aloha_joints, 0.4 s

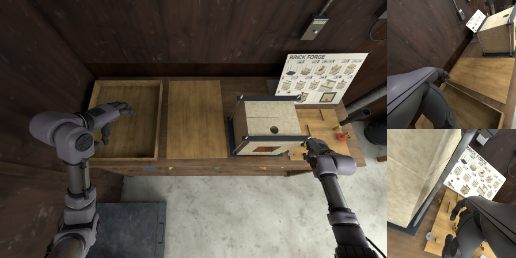R joints -7 38 80 35 -39 7, 427 -554 104, 0 0 -100, 98 -19 0, 18, tips 16 23 108, 23 69 109, 5 44 74, -11 40 66, -27 38 60. L joints 9 20 131 36 -100 -8, 451 270 361, 0 0 -100, -86 50 0, 96, tips 15 25 117, 27 -118 116, 5 -119 117, -17 -119 114, -42 -113 95. Torso joints 786. Base. Head 0 68. Camera 216 0 934, 37 0 -93, 0 -100 0
[0.154, 0.345, 2.294, 0.624, -1.751, -0.137, 1.00, 0.015, 0.025, 0.117, 0.027, -0.118, 0.116, 0.005, -0.119, 0.117, -0.017, -0.119, 0.114, -0.042, -0.113, 0.095, -0.115, 0.663, 1.392, 0.610, -0.674, 0.121, 0.19, 0.016, 0.023, 0.108, 0.023, 0.069, 0.109, 0.005, 0.044, 0.074, -0.011, 0.040, 0.066, -0.027, 0.038, 0.060, 0.786, 0.000, 0.000, 0.000, -0.001, 1.195]

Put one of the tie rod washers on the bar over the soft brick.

[0.153, 0.346, 2.294, 0.626, -1.750, -0.136, 1.00, 0.015, 0.025, 0.117, 0.028, -0.119, 0.116, 0.005, -0.120, 0.118, -0.017, -0.119, 0.114, -0.042, -0.114, 0.094, -0.006, 0.559, 1.149, 0.642, -0.565, -0.069, 0.19, 0.016, 0.023, 0.108, 0.024, 0.069, 0.109, 0.005, 0.044, 0.074, -0.011, 0.040, 0.066, -0.027, 0.038, 0.060, 0.786, 0.000, 0.000, 0.000, -0.002, 1.195]
